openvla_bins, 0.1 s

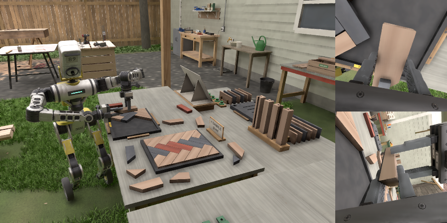R -306 -5 1510, 90 -18 39, -1 -91 -41, 21. L -261 -29 1520, 1 91 41, 42 37 -83, 48. Base. Camera 749, -1 -91 -41

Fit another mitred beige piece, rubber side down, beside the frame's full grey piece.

128 128 128 128 128 128 138 128 128 128 128 128 128 89 128 128 128
